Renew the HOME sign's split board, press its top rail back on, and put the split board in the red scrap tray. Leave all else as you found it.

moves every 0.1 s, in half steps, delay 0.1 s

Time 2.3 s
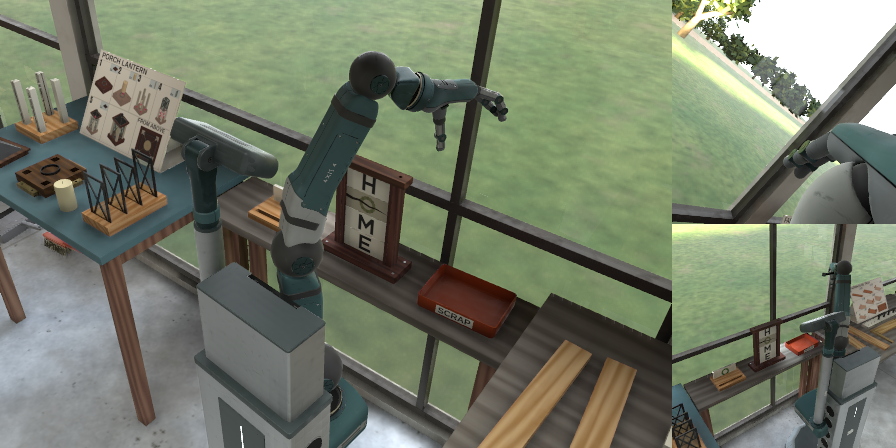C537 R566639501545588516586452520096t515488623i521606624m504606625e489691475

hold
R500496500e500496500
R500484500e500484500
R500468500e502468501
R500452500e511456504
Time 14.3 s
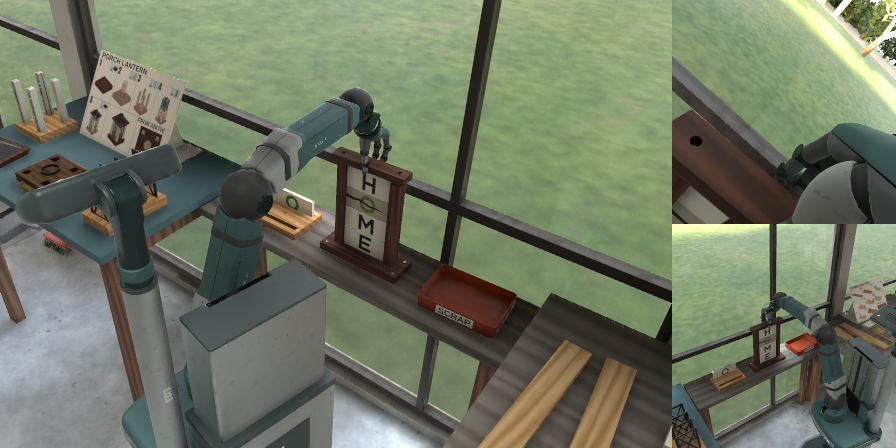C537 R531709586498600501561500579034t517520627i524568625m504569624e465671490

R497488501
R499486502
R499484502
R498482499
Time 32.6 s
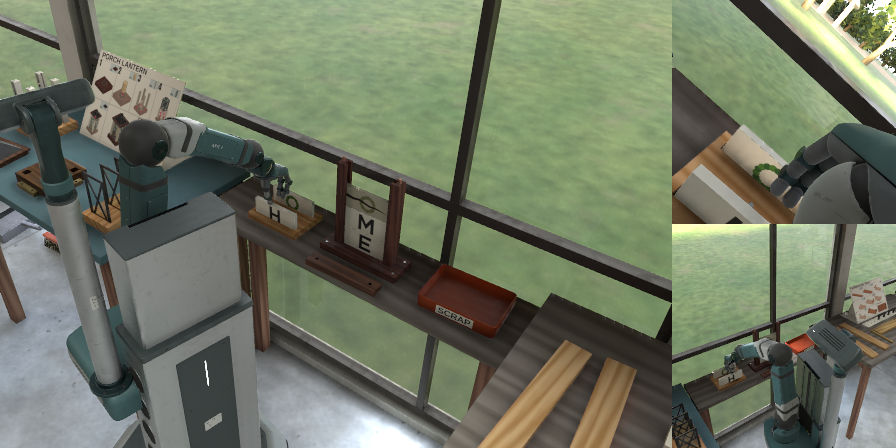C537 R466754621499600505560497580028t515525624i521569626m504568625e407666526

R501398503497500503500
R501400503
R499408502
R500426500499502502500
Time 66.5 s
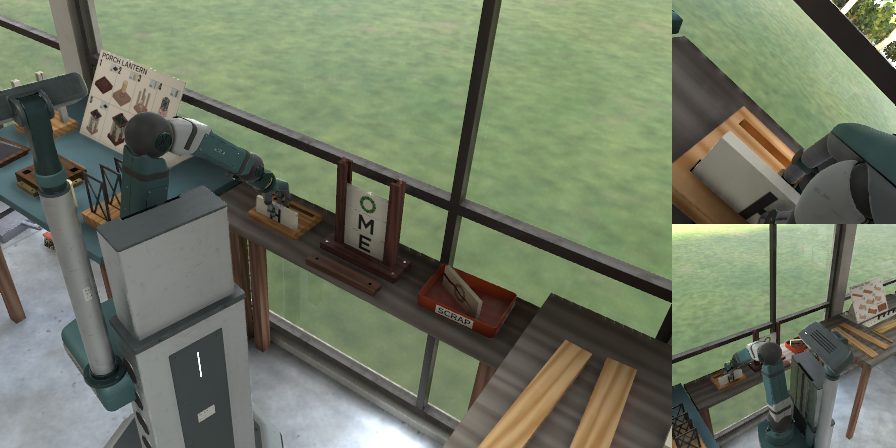C537 R467772622500600500561500579009t516537625i522561626m504561625e409668540

hold
Rt499509497
Rt499510497
R500498500
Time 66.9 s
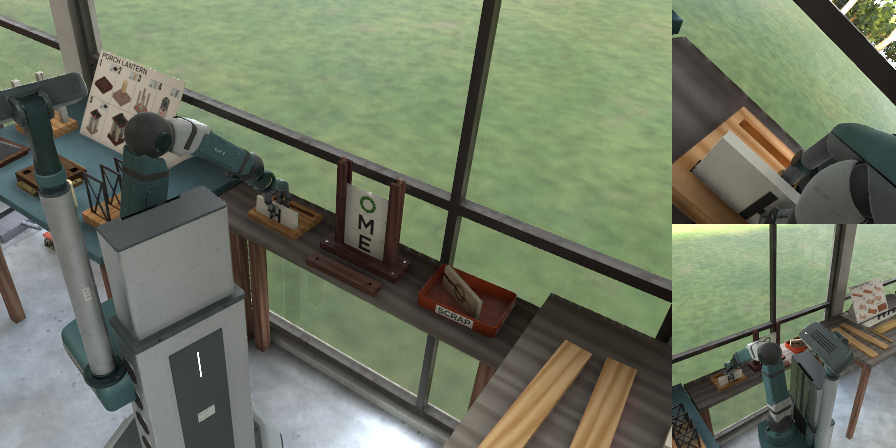C537 R466772622500600500561500579008t515538625i522561626m504561626e409668540

R500478500
R500454500
R502432501
R504422506
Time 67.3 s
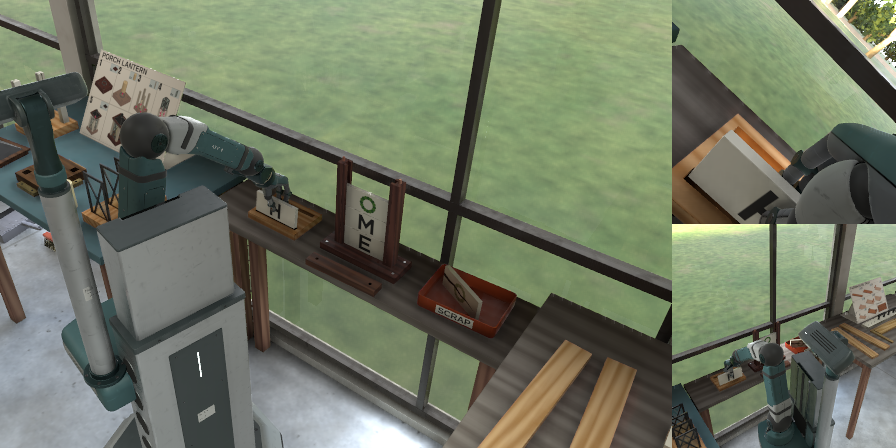C537 R467764622500600500561500579008t515538625i522561626m503561626e406667536

R511408512500500500500
R515398518
R518392521
R517390525
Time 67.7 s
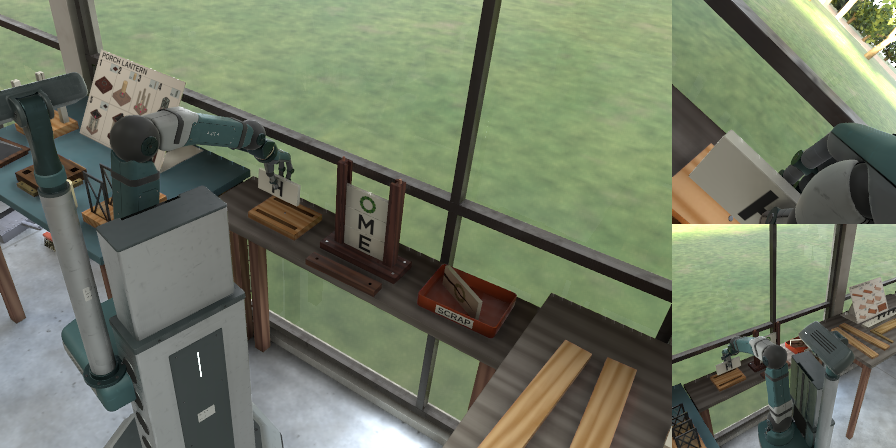C537 R469744625500600500561500579008t515538625i522561626m503561626e403666533

R519390525
R519390525
R519390525
R519390525
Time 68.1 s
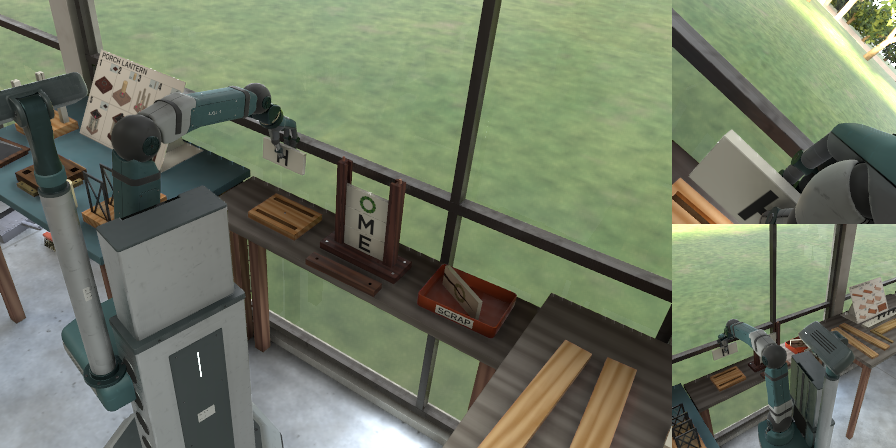C537 R473722630500600500561500579008t515539625i522561626m503561626e405667535

R520394523
R518400523
R513418519
R508440513
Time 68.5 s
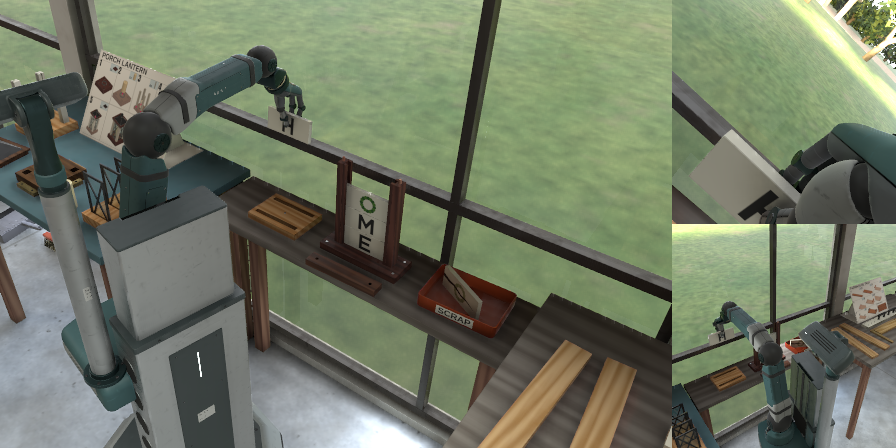C537 R476701635500600500561500579008t515539625i522561626m503561626e409668541

R506468506
hold
hold
hold
B497500500
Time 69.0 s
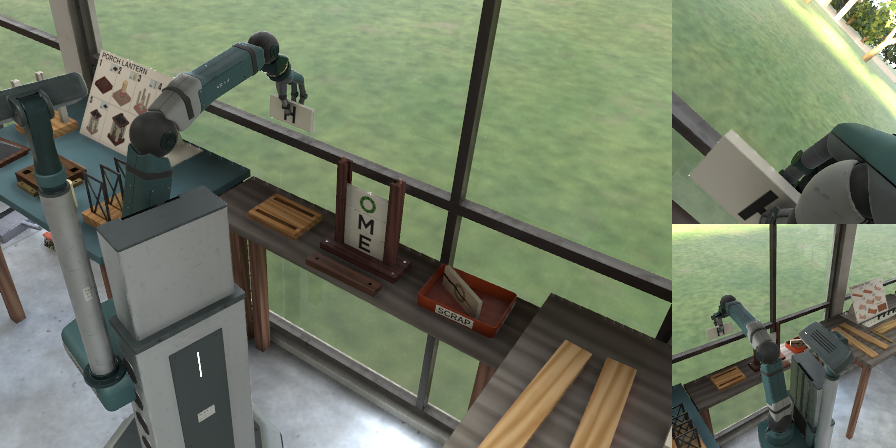C537 R477697635500600500561500579008t515539625i522561626m503561626e411668542

B490500500
B478500500
B466500500
B455500500
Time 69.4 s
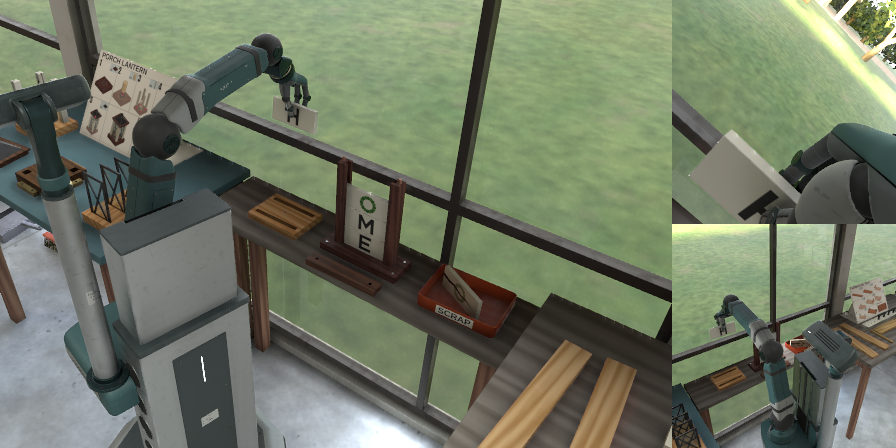C537 R482698630500600500561500579008t515539625i522561626m503561626e416668536

B446500500
B438500501
B433500501
B430500501
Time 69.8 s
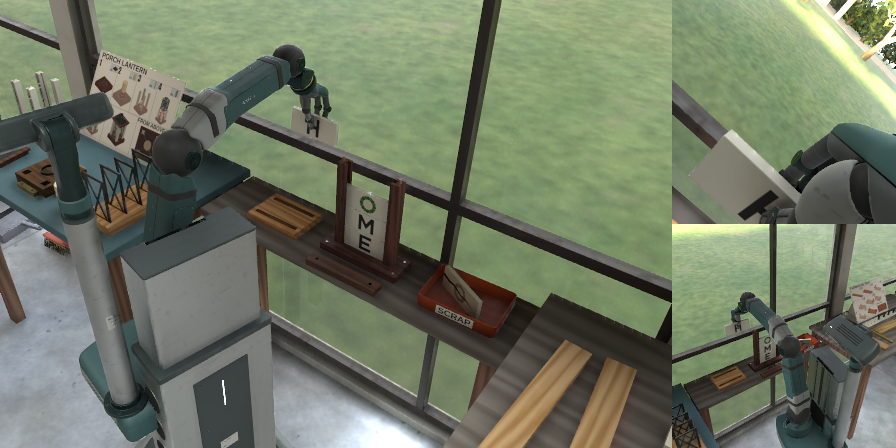C537 R498698611500600500561500579008t515539625i522561626m503561626e431668518

B429500500
B431500500
B434500500
B441500500
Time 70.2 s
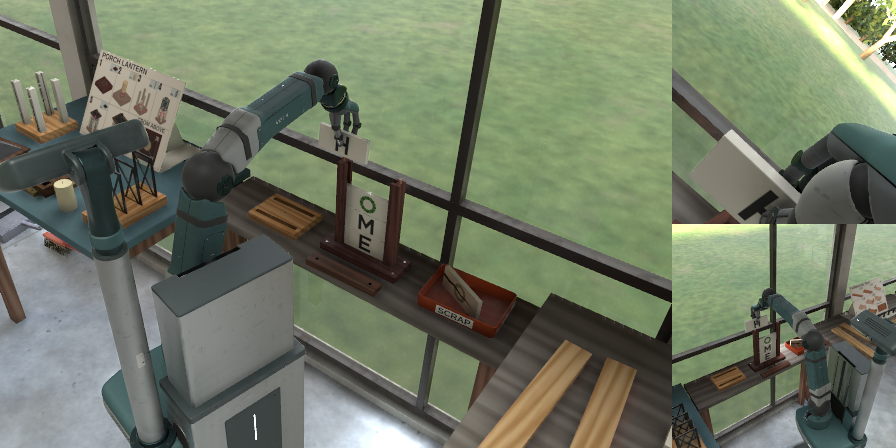C537 R516697590500600500561500579008t515539625i522561626m503561626e450668497

B448500500
B458500500
B468500500
B480500500
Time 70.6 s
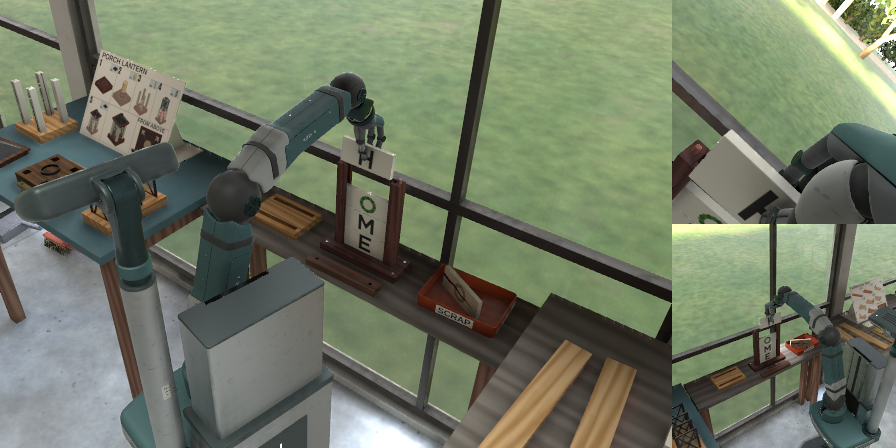C537 R528697576500600500561500579008t515539625i522561626m503561626e462668483

hold
hold
hold
hold
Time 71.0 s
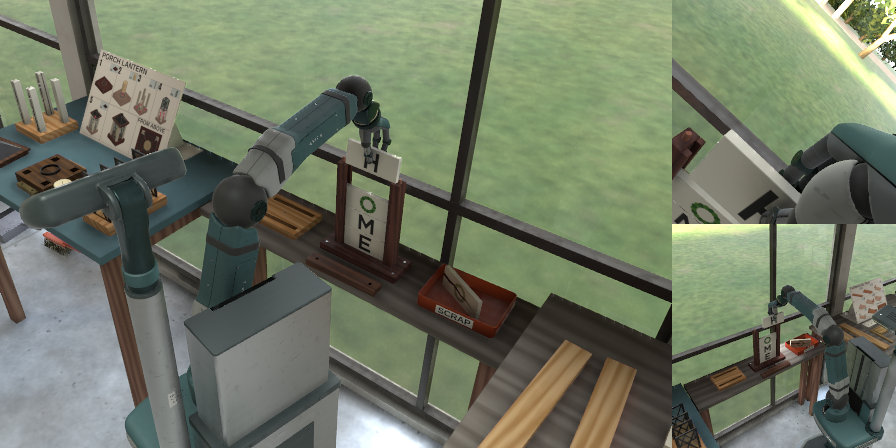C537 R529698575500600500561500580008t515539625i522561626m503561626e463668482

hold
hold
R501502528497498501500
R504508552497496503500
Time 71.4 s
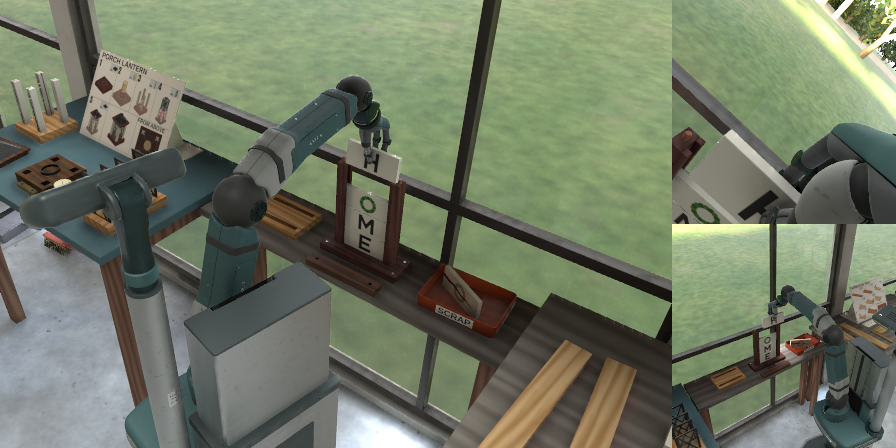C537 R529697576500600500560500580008t515539625i522561626m503561626e464669483

R504522558496496505500
R502528543497496503500
R501526523
R500520513
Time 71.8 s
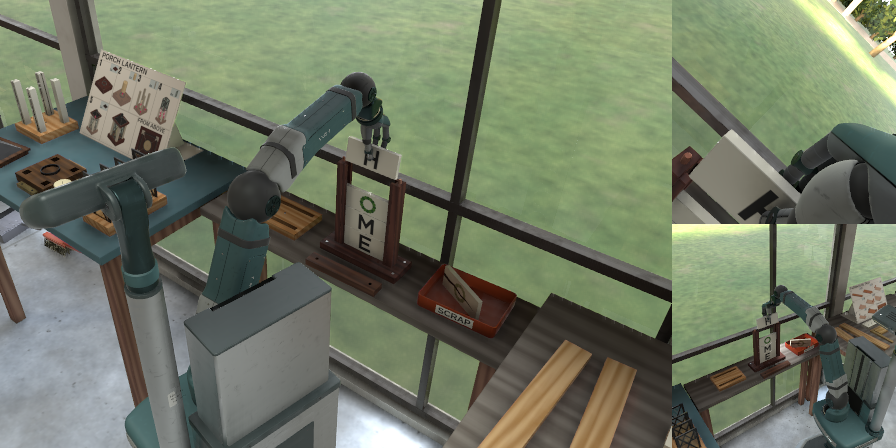C537 R530702585497600497558504581008t515539625i522561626m503561626e469672491

R501514504
R501508503
R503508503
R504506506
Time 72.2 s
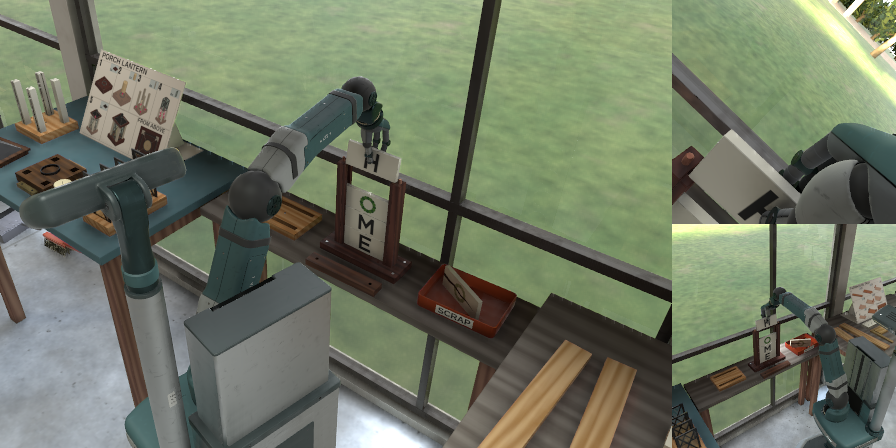C537 R531705586497600497558504581008t515539625i522561626m503561626e469672491

R502506501505500497500
R497510497511500493500
R492512491514500490500
R492514491514500490500
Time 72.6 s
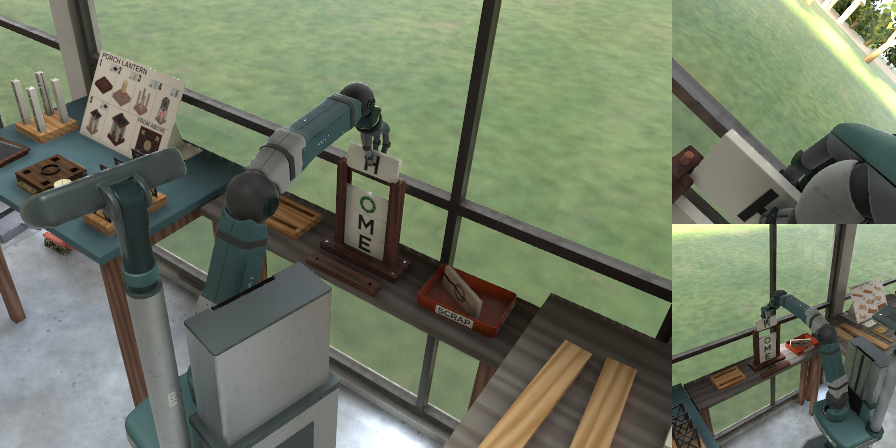C537 R530707586501600503558497581008t515539625i522562626m503561626e466670487

R496510492
R497502497505500497500
R500500500
R500500500500500500500
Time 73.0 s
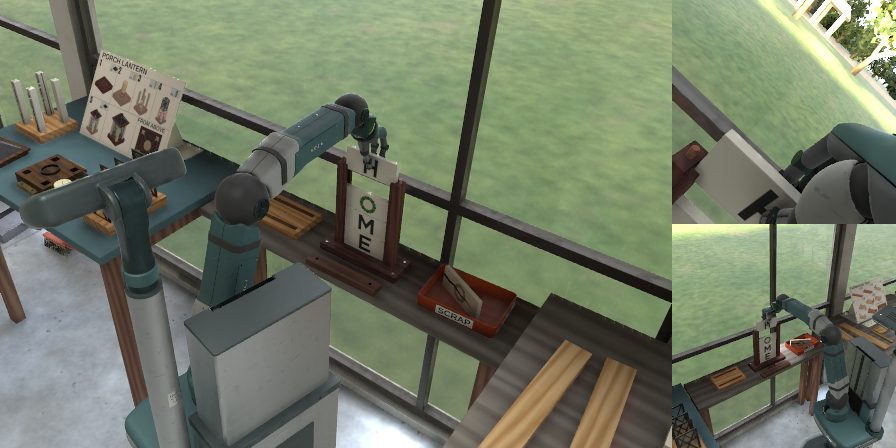C537 R530708585504600508558491581008t515539625i522562626m503561626e464669484

R500502500
R500520500501500498500
R499538497503500497500
R497550497504498495500
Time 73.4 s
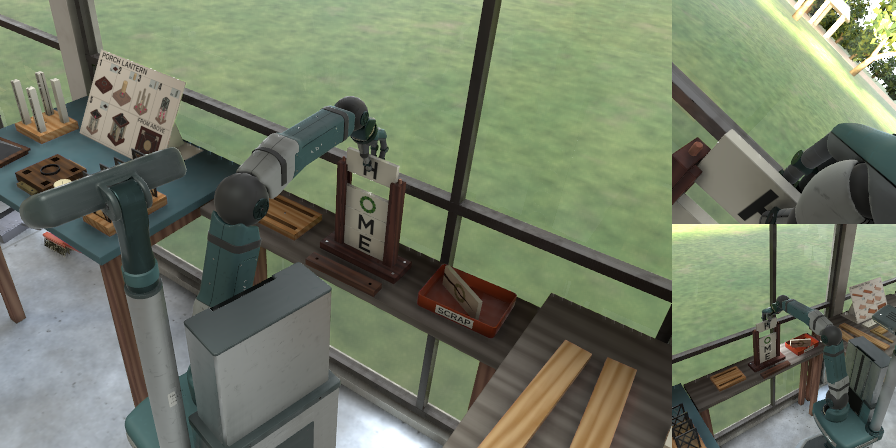C537 R530712585505600508558490581008t515539625i522562626m503561626e463669483

R499550497504498495500
R498542499503500497500
R500528500
R500514500
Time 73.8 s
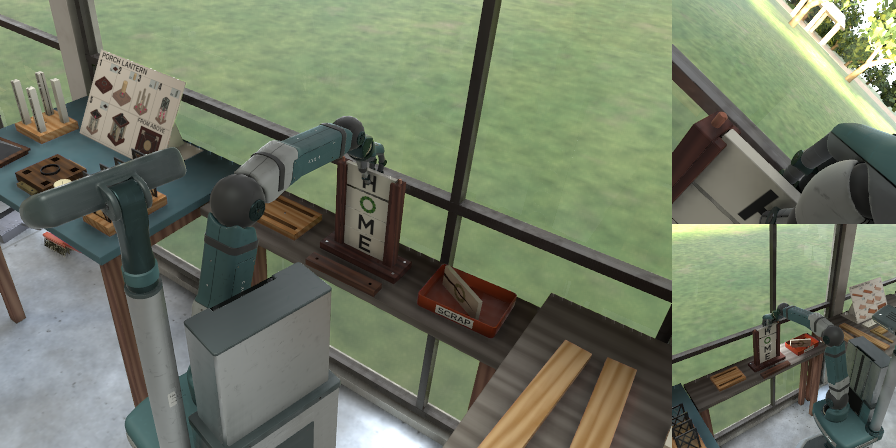C537 R530720585507599511557487581008t515539625i522562626m503561626e462668482

hold
hold
Rt499504499i500497500m500497499
R500498500t500501500i500499500m500499500
Rt500499500i500501500m500501500
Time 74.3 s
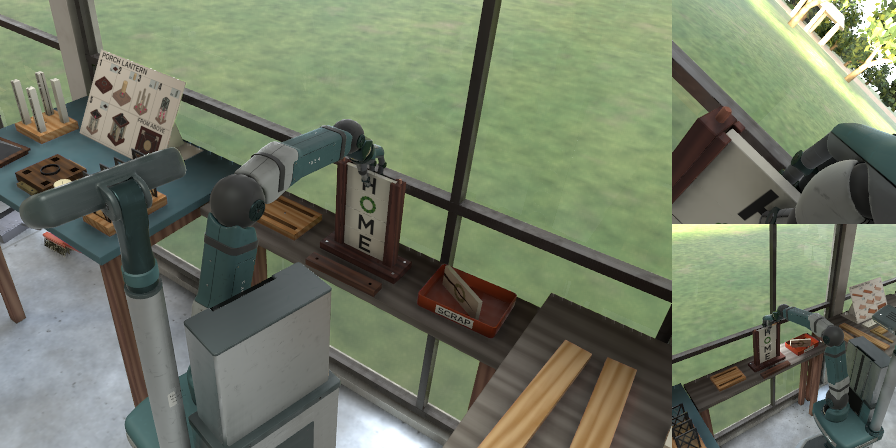C537 R530721585507599511557487581009t515538625i522562627m503561626e462668482

Rt500497500i500504500m500503500
Rt500496499i500505499m500505499
R500496500t500482499i500514499m500515499
R501476503496502505500t500478499i499516499m501516499
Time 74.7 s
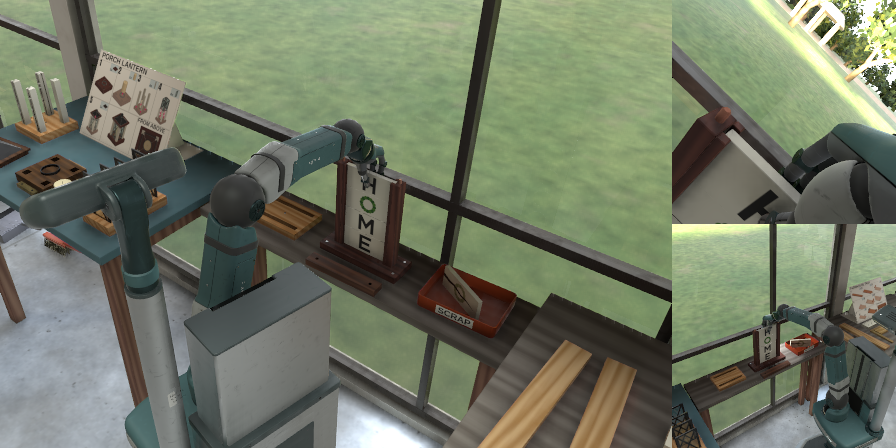C537 R530720585507599511557487581021t515532625i522568626m503568626e462668482

R501452503491504509500
R496438494487504513500i499505500
R484440478489504513500t500497500i500501500
R462462449492504510500
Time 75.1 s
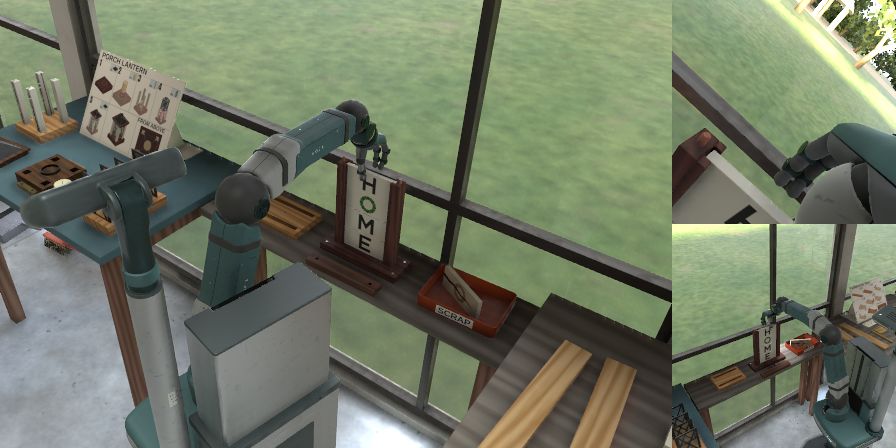C537 R528710583500600503560497580051t515514624i521580626m504580625e464669484

R443492426
R437524418
R443552426
R461582451
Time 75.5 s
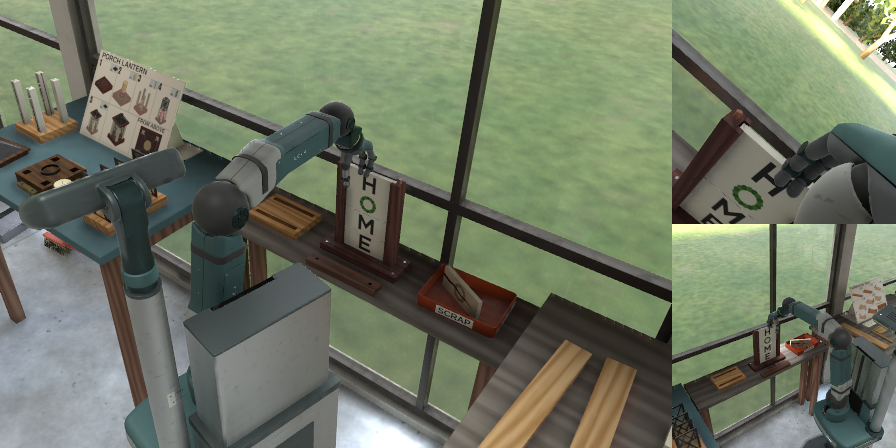C537 R517713568498600503561499580051t515514624i521580626m504580625e453666469

R479600474
R492612491
R499614497
R500616500
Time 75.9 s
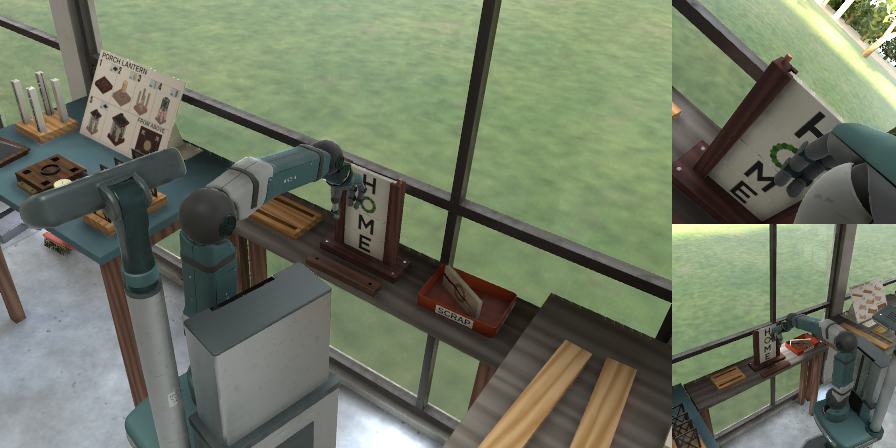C537 R514735565497600502560500580051t515514624i521580626m504580625e452666467

R500614500
R500612500
R500606500
R500586500
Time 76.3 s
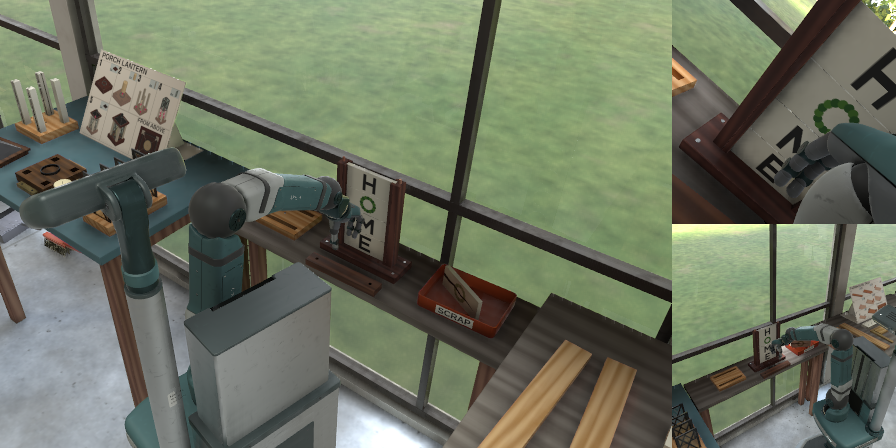C537 R514758565497600502560500580051t515514624i521580626m504580625e456666473

R500562500
R500532500
hold
hold
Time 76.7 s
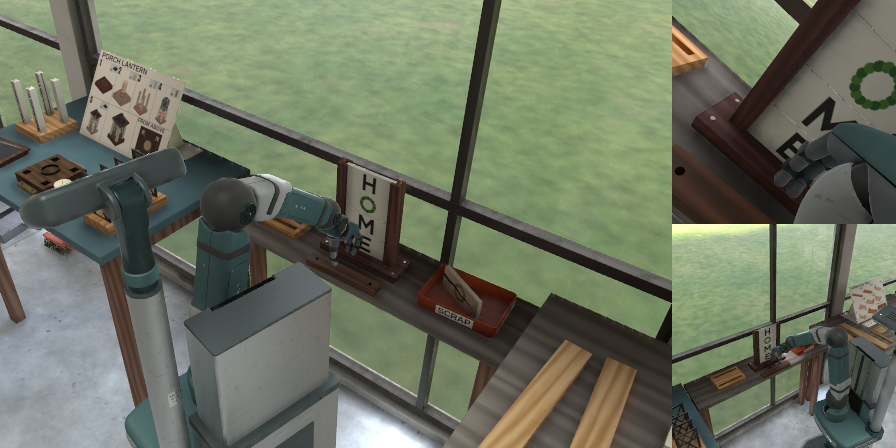C537 R514766565497600502560500580051t515514624i521580626m504580625e459667477

hold
hold
R501522503499498497500
R501544504499496497500
R501556504499496497500
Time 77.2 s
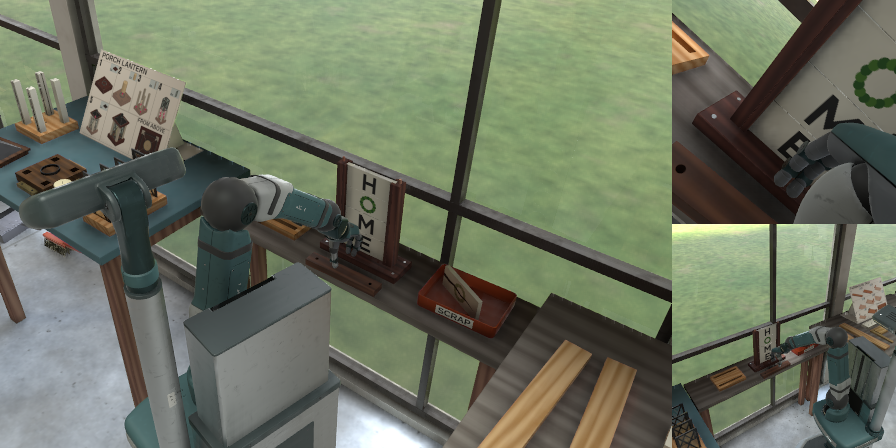C537 R514770565498600502559500580051t515514624i521580626m504580625e460668479

R501552504
R500546500498498499500
R500540500
R500524500
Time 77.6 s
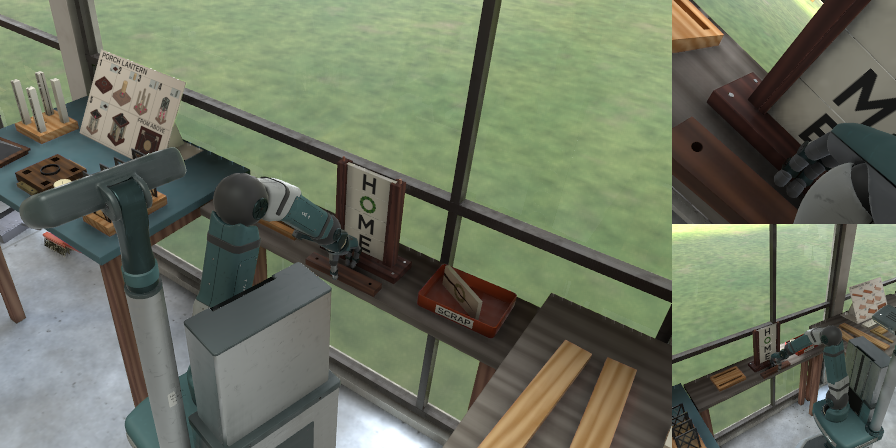C537 R514780565499600501558500581051t515514624i521580626m504580625e464669485

hold
hold
hold
Rt502516500i500488500m500489501
Rt502520500i501488500m499487499
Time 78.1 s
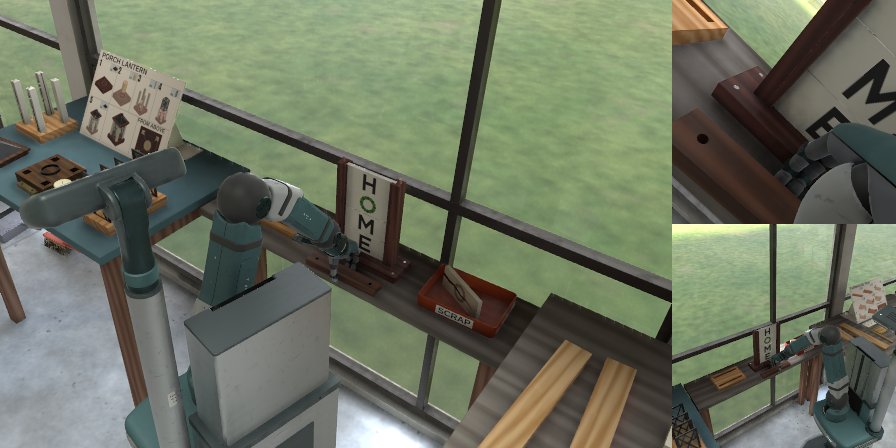C537 R514781566499600501558500581046t516517624i521578626m504578625e464670485

Rt502521499i500482497m500484496
Rt502524497i500482496m500483494
Rt501529494m500483494
Rt500529494i500482495m500483493
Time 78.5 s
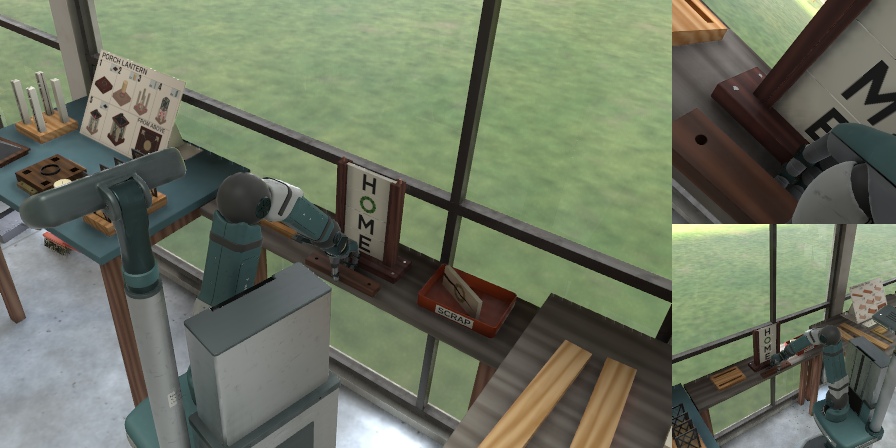C537 R514781566499600501558500581034t517520627i523570626m503569625e464669485

Rt498530494
Rt497530493
Rt498532493
hold
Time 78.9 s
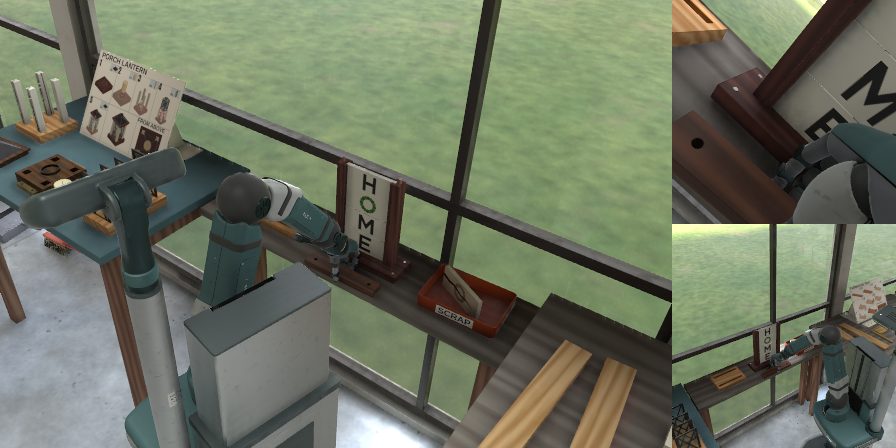C537 R514781566499600501558500581034t515519627i524568625m503568624e464669485

hold
R500478500
R500450500
R501422503
R503406503
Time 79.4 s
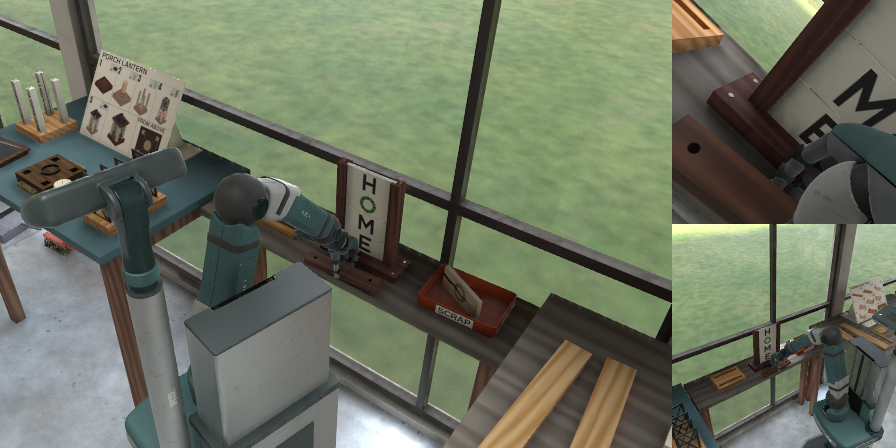C537 R514774566499600501558500581034t514519627i524567625m503568624e461668481

R506392506502502501500
R508386507
R508384509
R508384509
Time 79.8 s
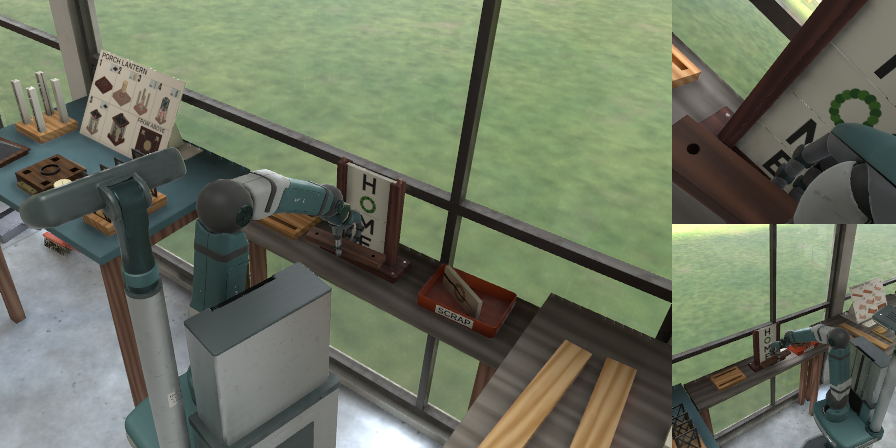C537 R516752567499600502559499581034t514519627i524567625m503568624e456666473

R508384509499502502500
R508384509
R508386509
R509386509500502500500
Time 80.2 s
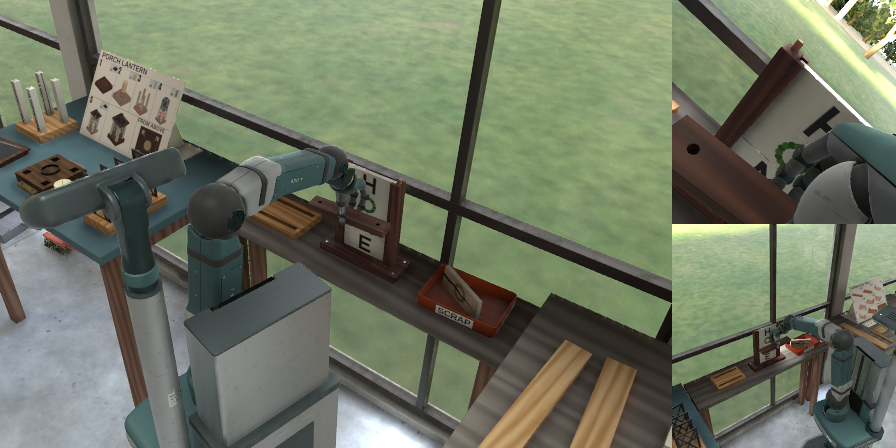C537 R517729569498600501560500580034t514519627i524567625m503568624e454666470

R514388515
R521398526
R537426548500502500500
R550458565
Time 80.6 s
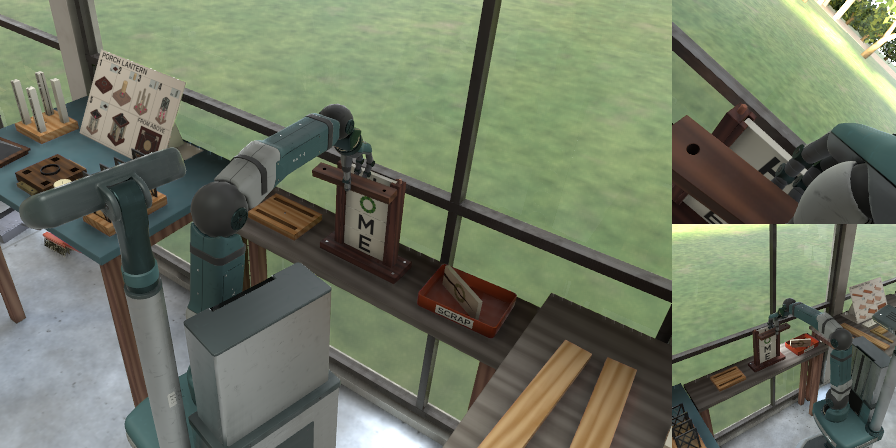C537 R520707573498600502560500580034t514519627i524567625m503568624e458667476

R548488565
R539500549
R519502525
R508502509
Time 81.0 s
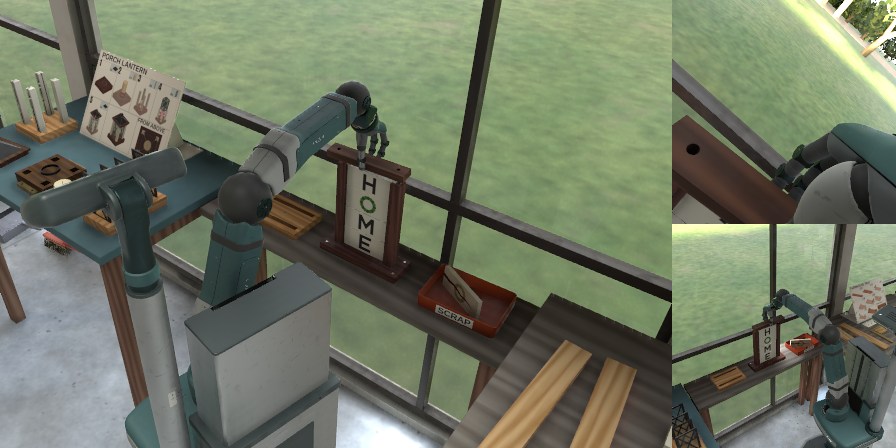C537 R529704584497600501561501579034t514519627i524567625m503568624e466670488

hold
hold
R503504505497502503500
R506508508493504508500
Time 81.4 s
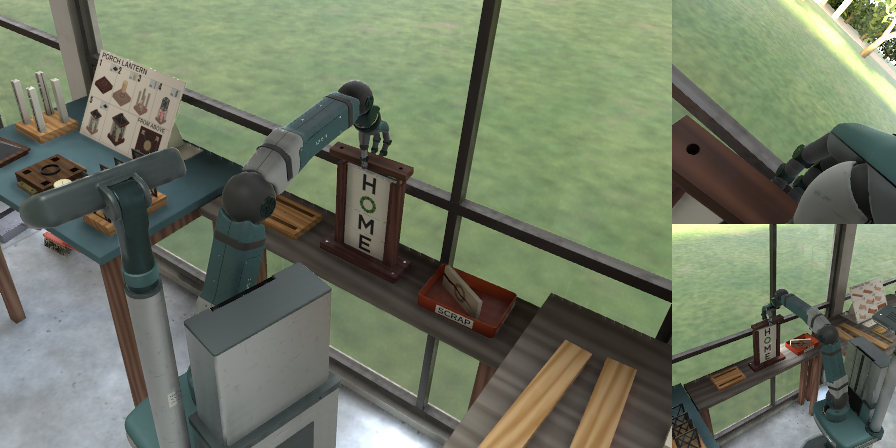C537 R530704585497600502561500579034t514519627i524567625m503568624e467671488

R508512513490506511500
R509512511490506511500
R506514508493504508500
R503516505
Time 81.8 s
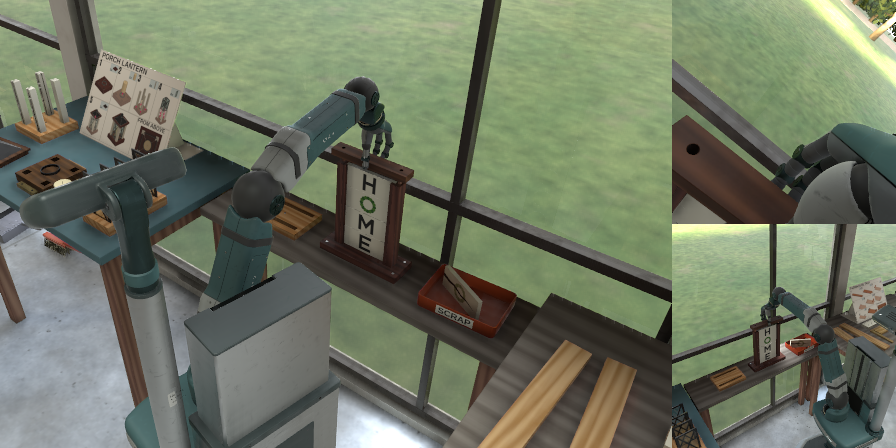C537 R531706587490599495563510577034t514519627i524567625m503568624e471674495

R500518500499502502500
R500518500
R500512500
hold
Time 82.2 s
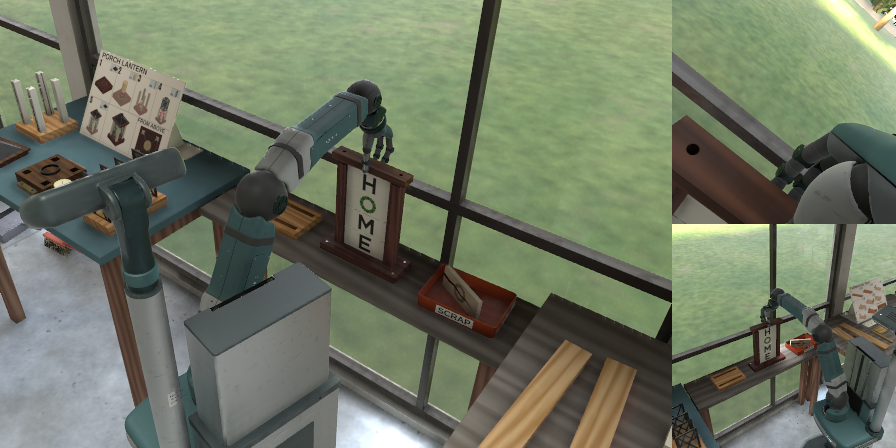C537 R531710587488599495564511576034t514519627i524567625m503568624e471674494

hold
hold
R500502500
R500506500
R500512500
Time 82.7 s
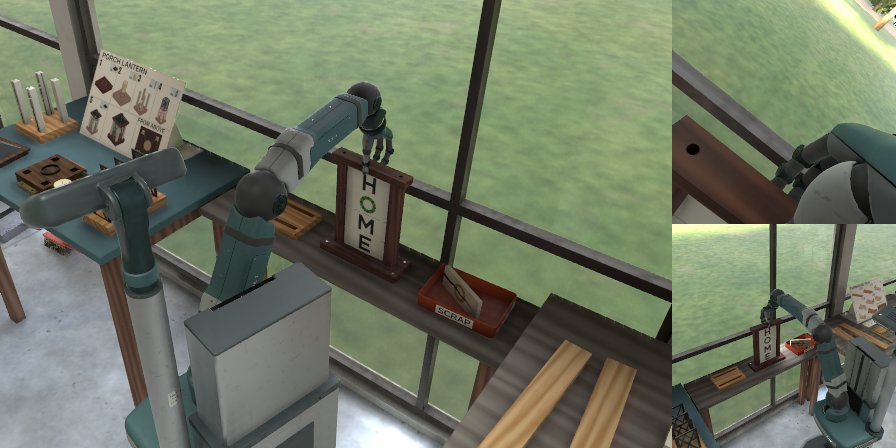C537 R531711587489599495564511576034t514519627i524567625m503568624e471674494

R500516500
R500520500
R500524500
R500526500
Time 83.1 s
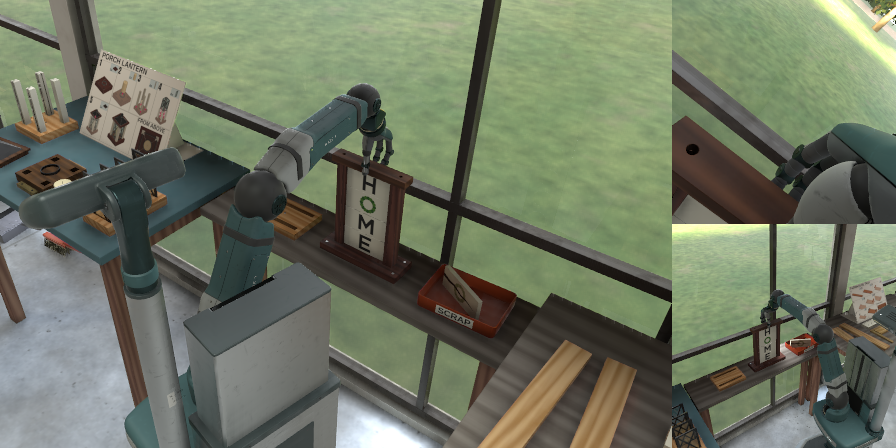C537 R531711587489599495564511576034t514518627i524567625m503568623e471674494

hold
R500518500
R500510500
R500504500
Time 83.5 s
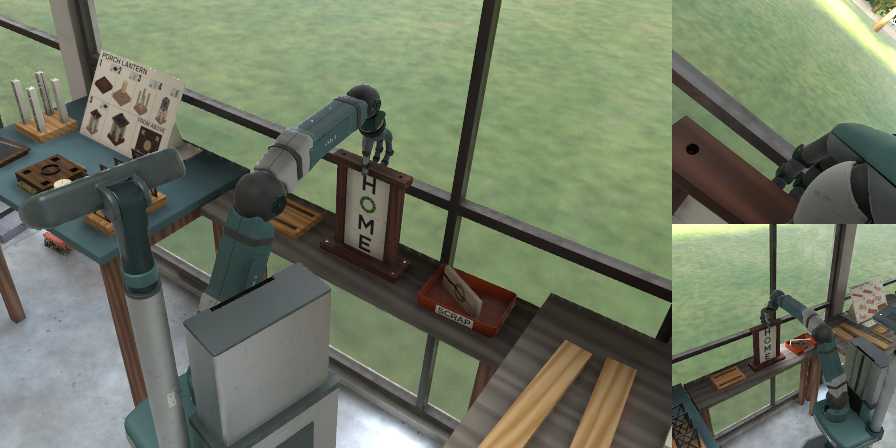C537 R531711587489599495564511576034t514518627i524567625m503568623e471674494

R501498498
R501496498
R501494498
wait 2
Rt497511498i500505500m500504500
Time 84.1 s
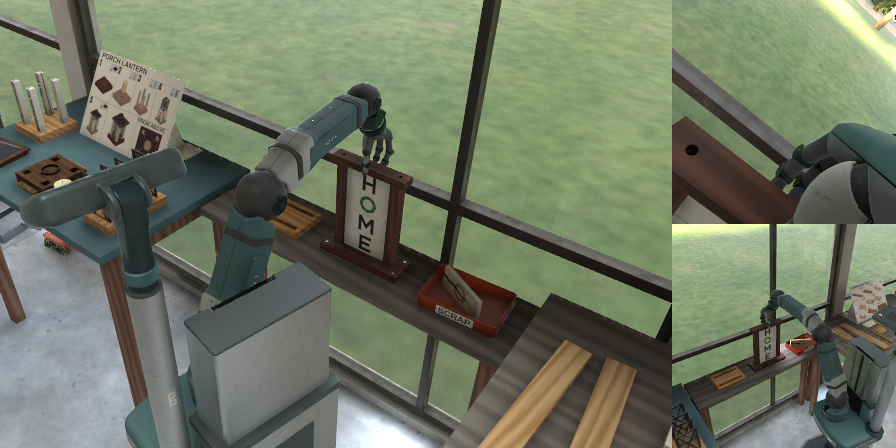C537 R531711587488599495564512576034t514518627i524567625m503568624e471674494

Rt494480496i501515501m500512500
Rt493474495i500516501
R502498501t495472495i500517500m500512500
Rt498490497i499512499m500514500
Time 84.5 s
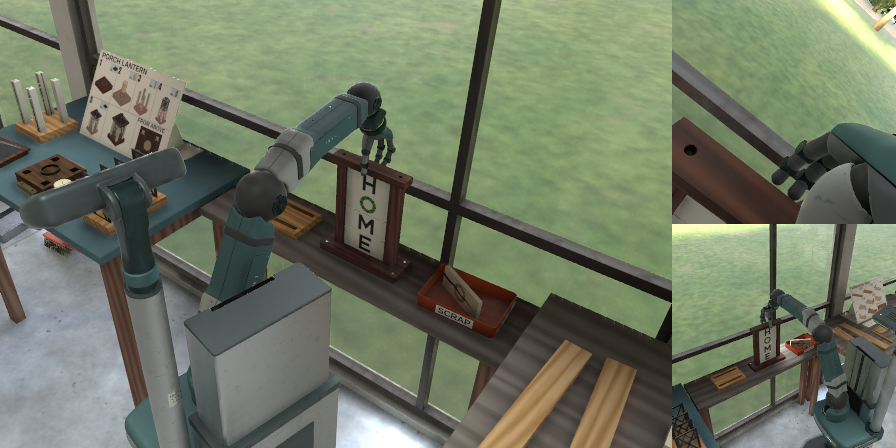C537 R531710587489599495564511576071t508496623i524584626m503580624e471674494

Rt499503500i498506499m501509501
Rt500510501i498501500m501504501
Rt500510501
hold
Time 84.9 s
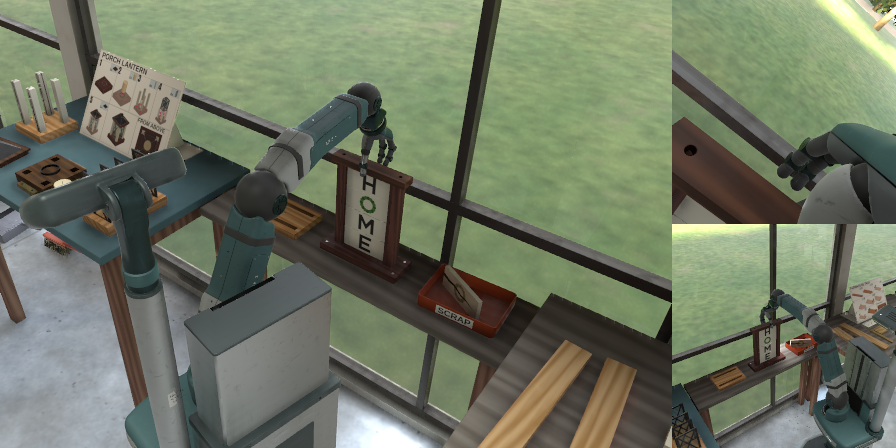C537 R531710587489599495564511576072t507502623i522589625m504589625e471674494

Rt500504501i499499500
hold
Rt500502500
R500496500501498498500t508493501i500507500m500507501
R497472497506496494500t508492500
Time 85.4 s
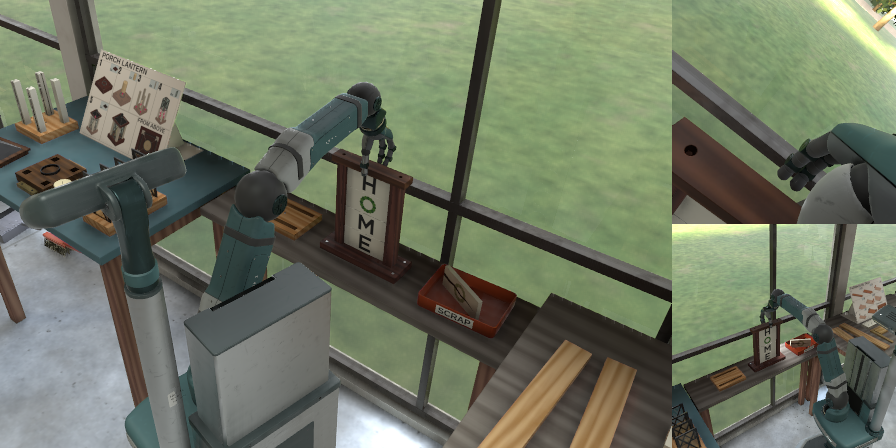C537 R531710587489599495564511576068t507506624i521589625m504589625e471674494

R491446489510494489500i500506500
R473430466511494487500
R458430444508494490500
R443440426504496493500
